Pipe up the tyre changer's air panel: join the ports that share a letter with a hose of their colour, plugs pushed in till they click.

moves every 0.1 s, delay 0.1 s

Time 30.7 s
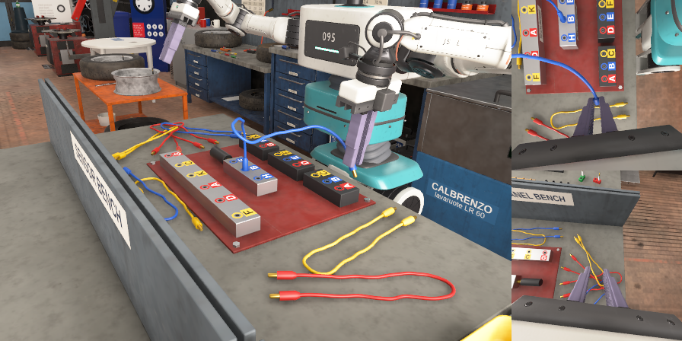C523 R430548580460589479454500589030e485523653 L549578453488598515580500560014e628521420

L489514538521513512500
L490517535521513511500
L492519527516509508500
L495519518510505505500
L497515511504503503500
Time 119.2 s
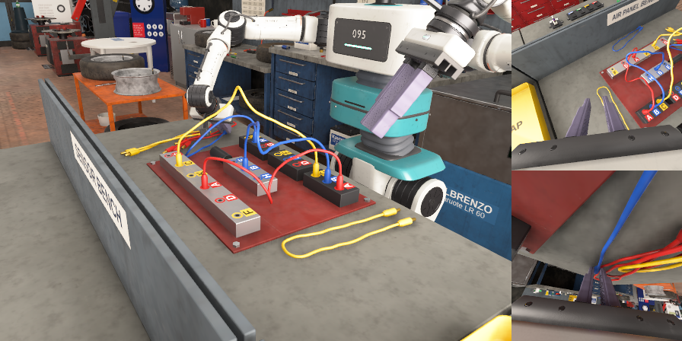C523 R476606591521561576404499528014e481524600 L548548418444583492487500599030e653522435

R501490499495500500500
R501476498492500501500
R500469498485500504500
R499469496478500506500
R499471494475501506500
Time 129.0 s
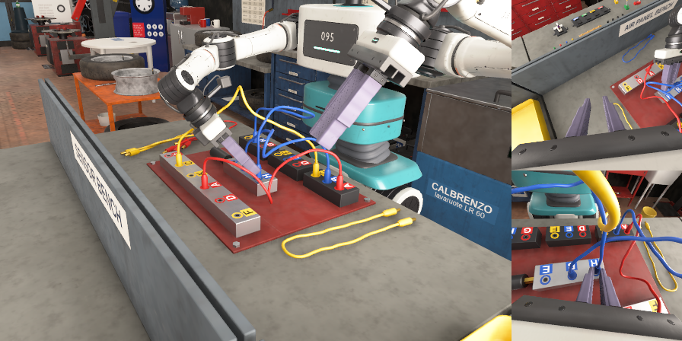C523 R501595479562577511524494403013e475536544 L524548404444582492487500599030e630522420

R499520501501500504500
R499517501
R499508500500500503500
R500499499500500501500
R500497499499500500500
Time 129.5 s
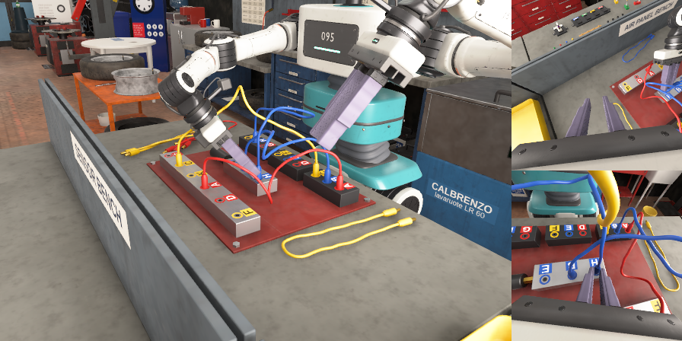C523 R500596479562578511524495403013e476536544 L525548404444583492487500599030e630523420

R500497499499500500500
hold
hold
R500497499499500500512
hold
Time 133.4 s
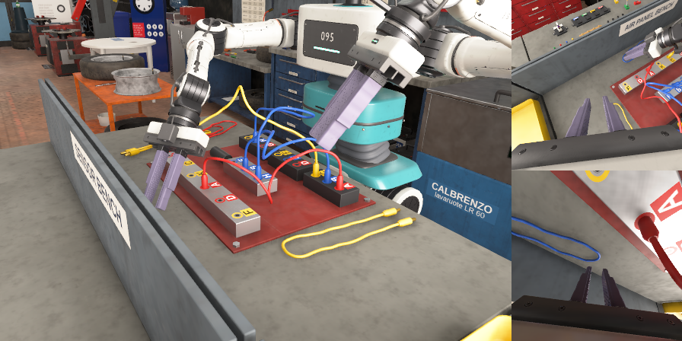C523 R448598441473576441591500458025e469527553 L524548404444583492487500599030e630522420

R501499500
hold
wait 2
R500505500
R501510499
R502515499
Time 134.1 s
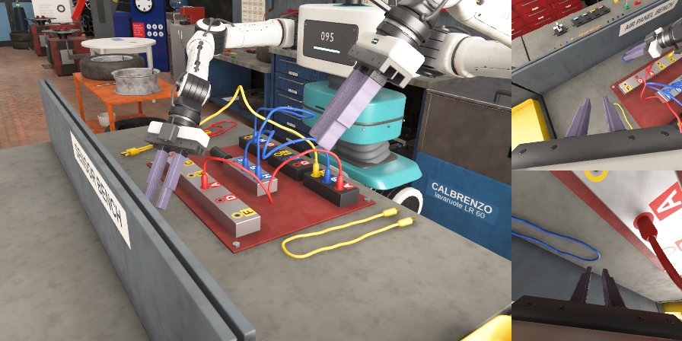C523 R448599441473576441591500458025e469528553 L524548404444583492487500599030e630522420

R502517499
R501516500
R500511500
R499506500
hold
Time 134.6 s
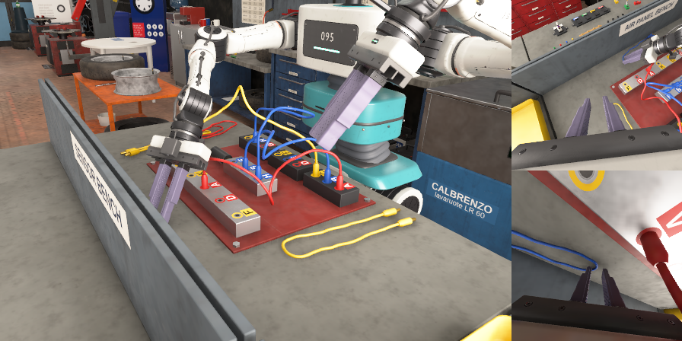C523 R448606441473576441591500458025e470531552 L524548404444583492487500599030e630522420

hold
R500500500500500500475
hold
hold
hold
hold
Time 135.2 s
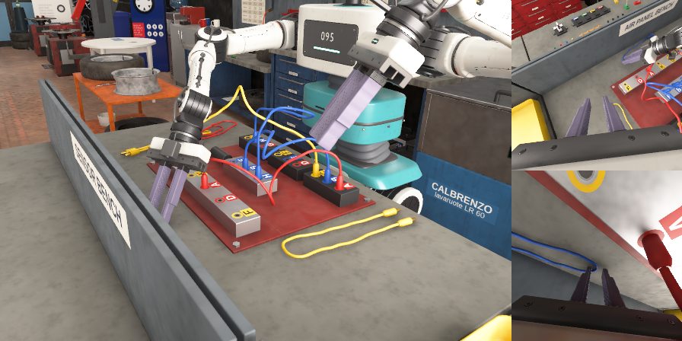C523 R448607441473576441591500458019e470532552 L524548404444583492487500599030e630522420

hold
hold
hold
R500490501e499489500
R499478503e496483505
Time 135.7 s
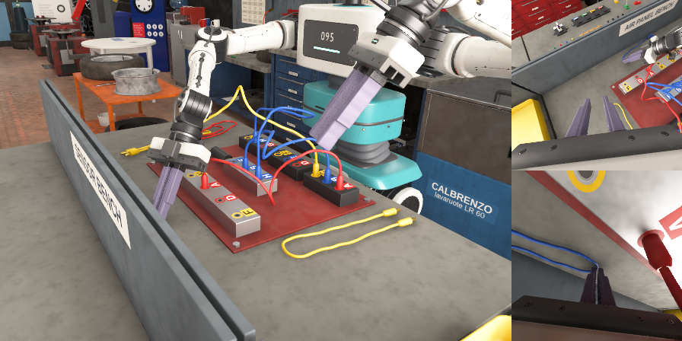C523 R448607441473576441591500458005e470532552 L524548404444583492487500599030e630522420

R497462506e494476509
R496449509
R495442516501502499500
R495443523501504499500
R493444527500505500500
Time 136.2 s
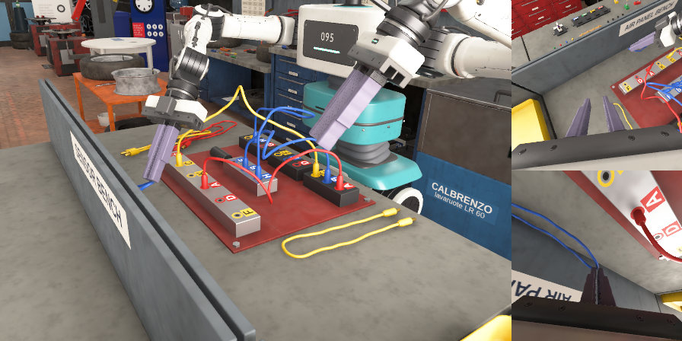C523 R446579448471576442589500455005e465514561 L524548404444583493487500599030e630523420

R492444529500506500500e496467528
R492444530500507500500e499467527
R492445531501507500500e502469525
R492445530501508499500e504472523
R492445530501509499500e506474520
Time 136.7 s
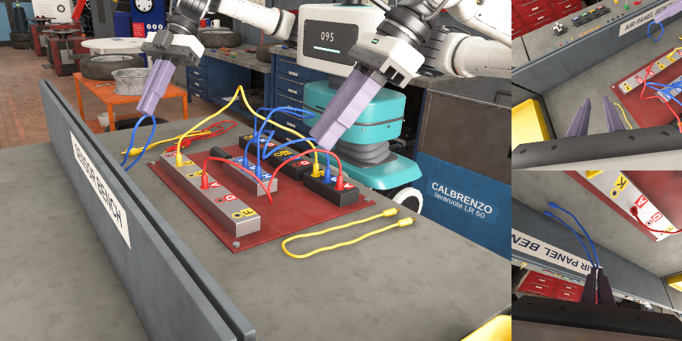C523 R442548464464576446583500444004e465497576 L524548404444583493487500599030e630522420

R491445530500511500500e509473518
R490447531500512500500
R487455535500514500500
R482465540501517500500
R477478546501519500500e507486520
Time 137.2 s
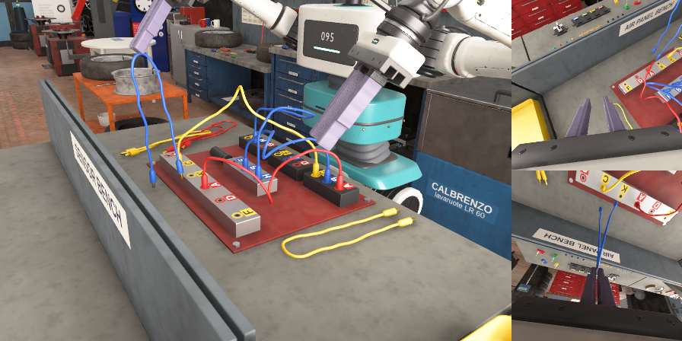C523 R436524481454576455569500428004e469487584 L524548404444583492487500599030e630522420

R472488551500522500500e505490523
R469496556500524500500e502495524
R467501559501524500500e501498523
R467502559501524500500e501500521
R467502559501525500500e501501519
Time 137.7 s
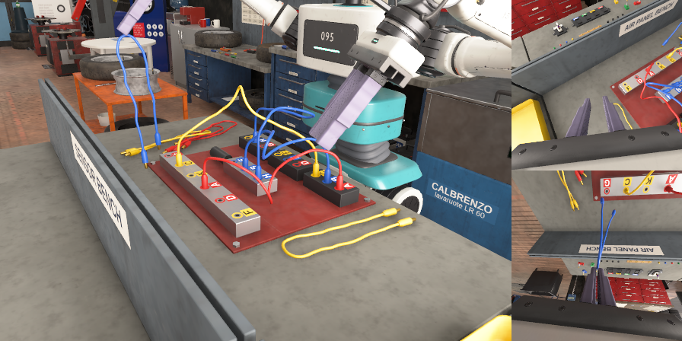C523 R418519514439577481529500404004e471483599 L524548404444583492487500599030e630522420

R468502560500525500500e501501516
R471503560500525500500e501502516
R478503560501524500500e501503516
R486504559501522500500e501504518
R495504559501521500500e503504523
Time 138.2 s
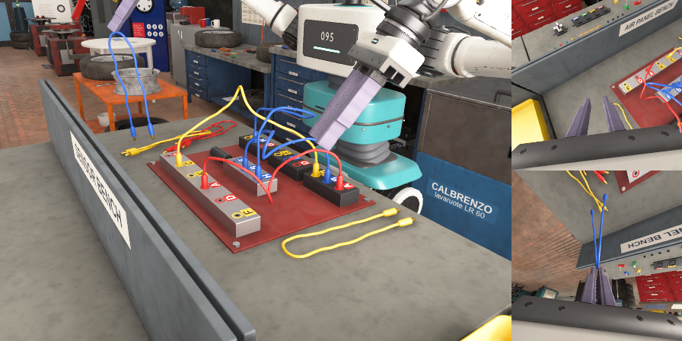C523 R405521547437577510484500401004e471485610 L524548404444583493487500599030e630522420

R505506559501520500500e505505527
R515507559501518500500e507507532
R522508558500517500500e509510535
R525510556500516500500e510512535
R524513551501514499500
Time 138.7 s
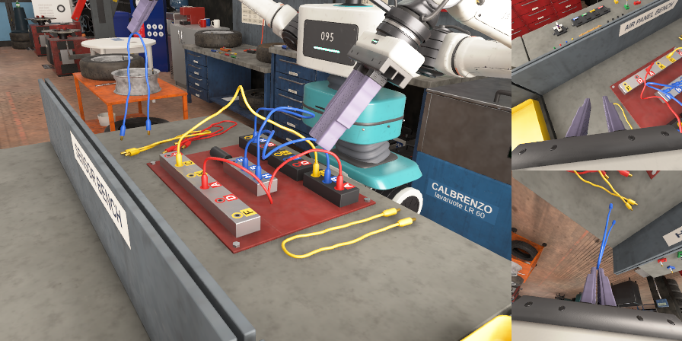C523 R413525579443576530452499412004e476490628 L524548404444583493487500599030e630522420

R516519540501512499500
R507526529501510499500
R496533515501508499500
R487540503500505499500
R478546492e489508489
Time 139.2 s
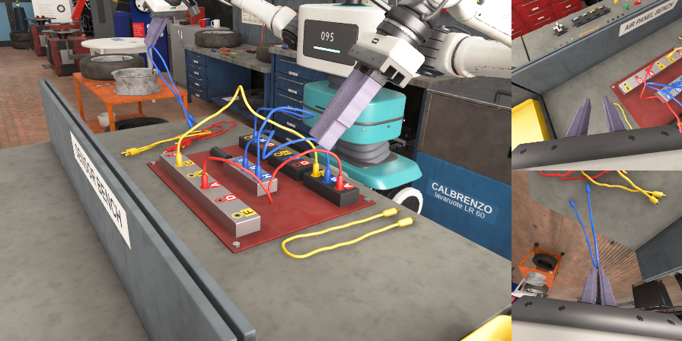C523 R415541592450577540438501422004e475498634 L524548404444583492487500599030e630522420

R473550484e486506482
R471552481e483509477
R471553481
R472554481e482520476
R473555482e482524474
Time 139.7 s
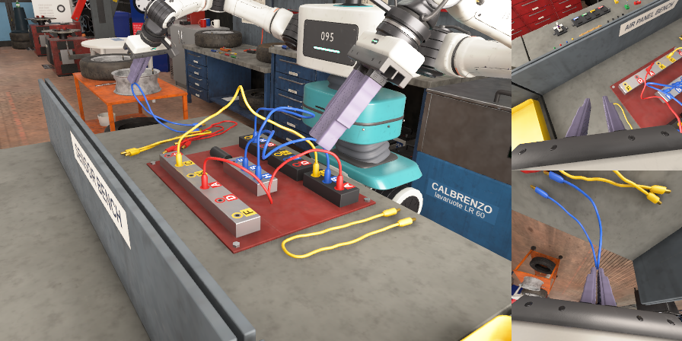C523 R399569583451577541437501422004e466505622 L524548404444583492487500599030e630522420

R474556483
R475555483
R477550484
R478543485
R480534485
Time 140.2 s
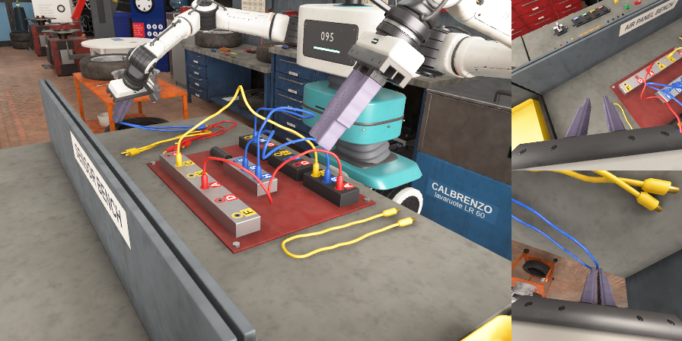C523 R387595576451577541437501422004e459515609 L524548404444583492487500599030e630522420

R483526487
R488517491
R493510494e499505489
R496504497e499500492
Re500499498
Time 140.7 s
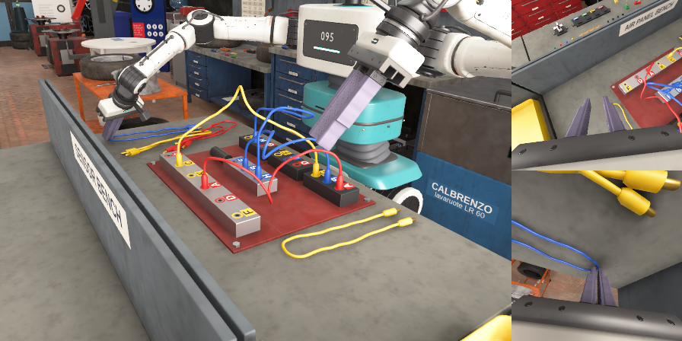C523 R380606571450577540438500422004e457523597 L524548404444583492487500599030e630522420

hold
hold
R500500500500500500520
hold
hold
hold
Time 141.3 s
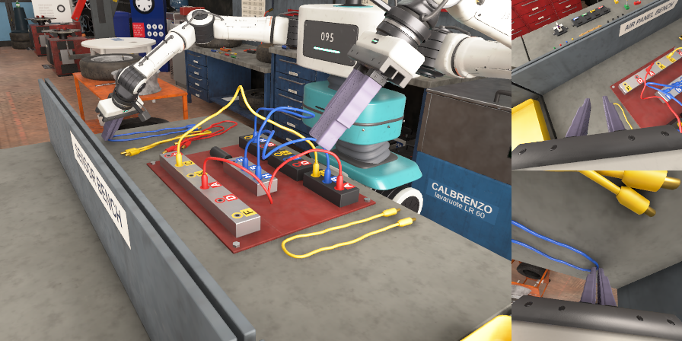C523 R380606571450577540438500422013e457523597 L524548404444583492487500599030e630523420

R501499499
R503494497
R506487495500501500503
R511478494500502501500
R517473494500506501500
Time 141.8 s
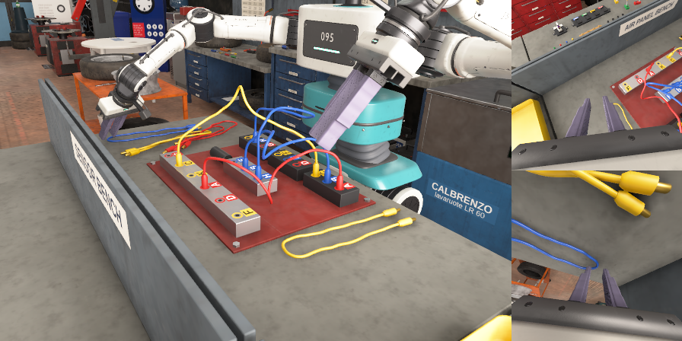C523 R382604570450577540437500422027e457522598 L524548404444583492487500599030e630523420

R523475501501515501500
R528480510502524501500
R531485516503528501500
R532487519503530501500e500498487
R533490521503530501500e499500489
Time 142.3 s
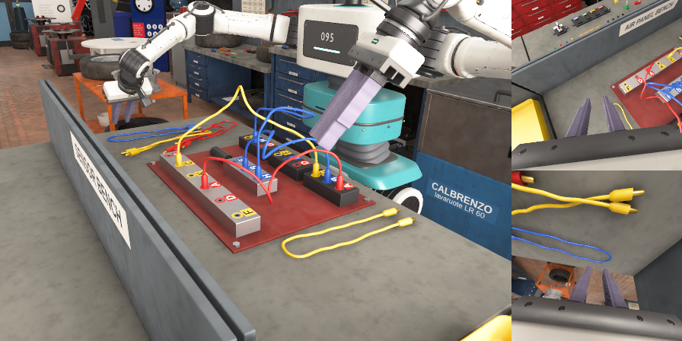C523 R397591574466574558413500450027e458517594 L524548404444583492487500599030e630523420

R533492522503530501500e499502494
R533495522503530500500e499504497
R532497522503530500500
R532499522504530499500
R532500522504530499500
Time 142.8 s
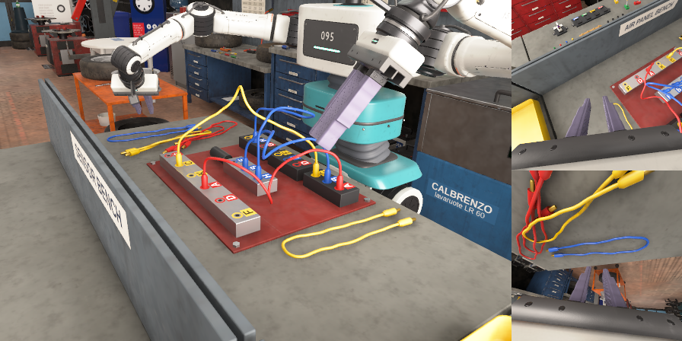C523 R415587585503570571400500505027e457519594 L524548404444583492487500599030e630522420

R532502522503530499500e500500508
R531504522503530499500e501494508
R530506520503530499500e501496509
R529509519502529498500e500502514
R527511517502529498500e501505517
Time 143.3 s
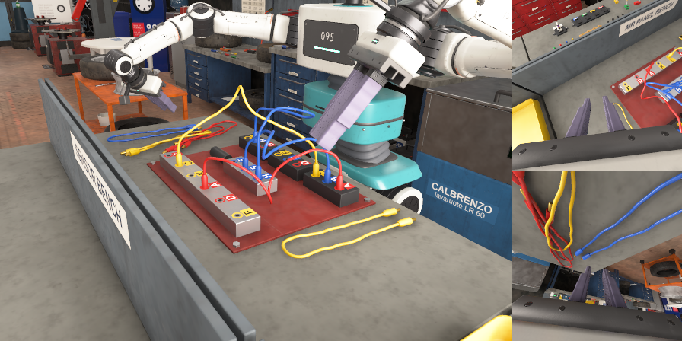C523 R432590597544566561419500558027e458519600 L524549404444583492487500599030e630523420

R525514515502528498500e501509518
R520514511501523498500e501511517
R516512507501518498500e502509514
R510509504501513499500
R506506503500508499500
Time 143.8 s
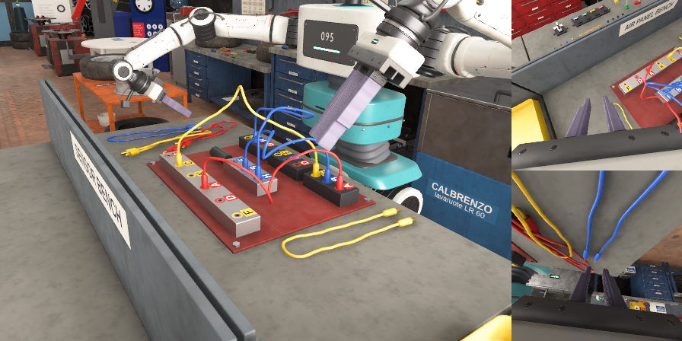C523 R443596603568562538451500587027e458523608 L524548404444583492487500599030e630523420

hold
hold
hold
R500503500500501500500
R500507500500502500500
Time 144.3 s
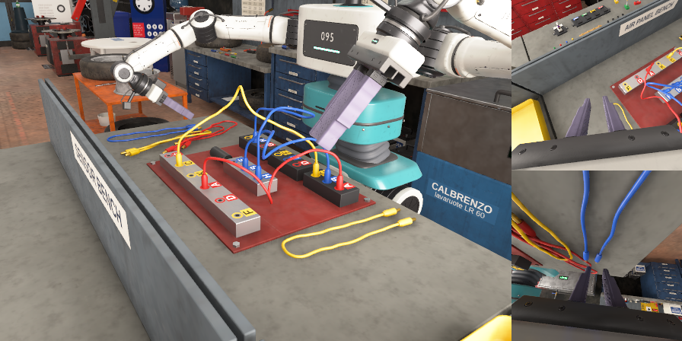C523 R444598604571562534456500590027e459525609 L524548404444583492487500599030e630522420

R501512500501504499500
R501515501501506499500
R501516501500506499500
R501514500500505500500
R500510500500503500500
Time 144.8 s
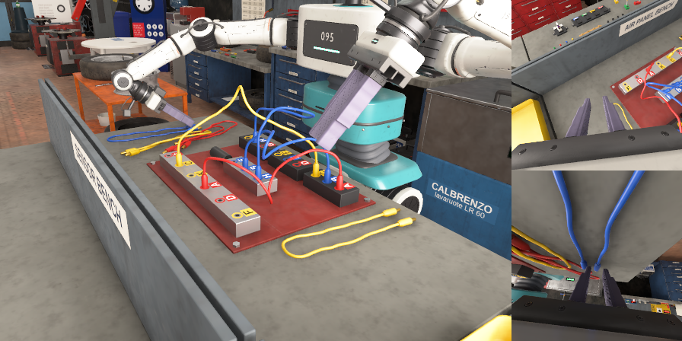C523 R445605604574561528465500594027e458531606 L524548404444583492487500599030e630522420

R500506500500502500472
R500503500
hold
hold
hold
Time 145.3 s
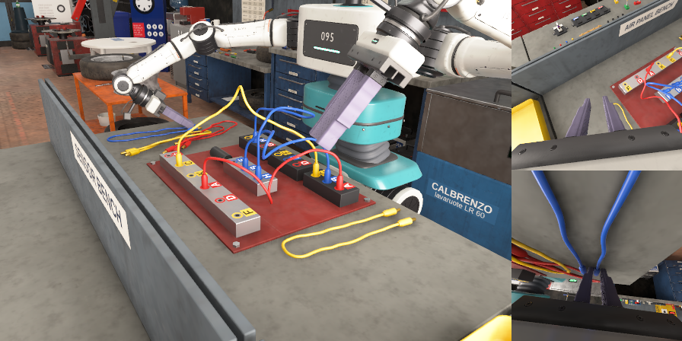C523 R444607604575561527466500594013e458533606 L524548404444583492487500599030e630522420

hold
R500498500
R500483499499498502500
R501467496498495505500
R504462490495490510500
R506464485493486513500
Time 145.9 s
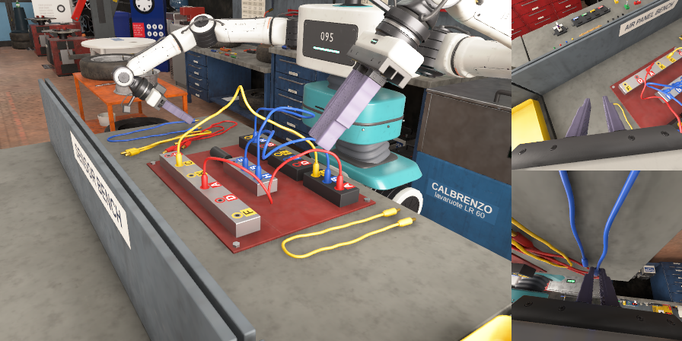C523 R445598603569566529461500592013e460521615 L524548404444583492487500599030e630522420

R508466478492484515500
R511469470490483516500
R515473463488482516500
R517477459486481515500e511483514
R518481456485481513500e508485508
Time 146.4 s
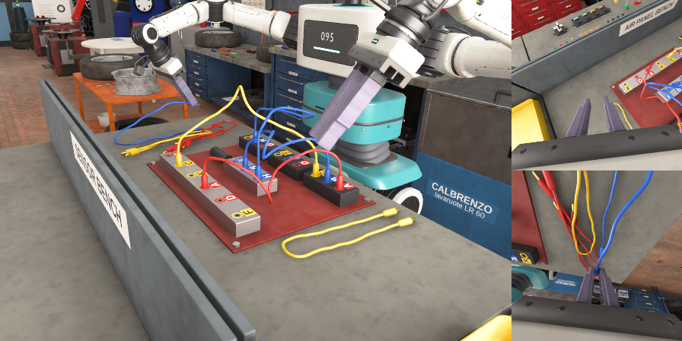C523 R450581587535588532433499575013e468508628 L524548404444583492487500599030e630522420

R519484454484482512500e506489505
R521486452483482511500e505491503
R522488450482481510500
R522490449481481509500
R523492448481481508500
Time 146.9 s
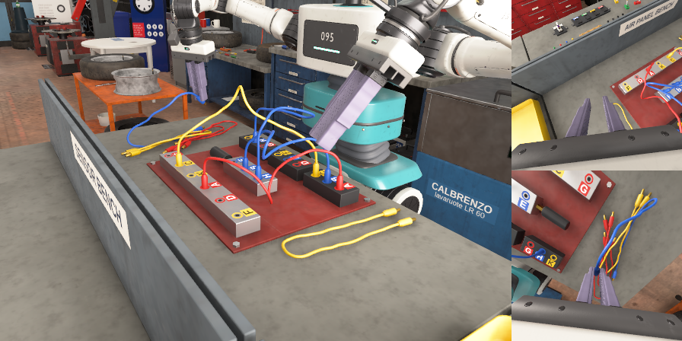C523 R461572561504600509412499547013e470503629 L524548404444583492487500599030e630523420

R524493448480481506500e500496498
R525494447479480505500
R525494447479480503500
R526495447479481502500
R526499448479481501500
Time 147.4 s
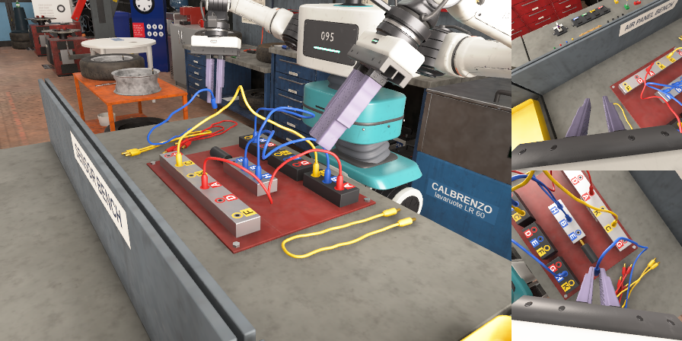C523 R474568533496596472401500513013e469503626 L524548404444583492487500599030e630522420

R526504450479482500500e493511492
R520518457482484498500e491516491
R513537465485487498500e489524489
R508544474489491498500
R505540481493494499500
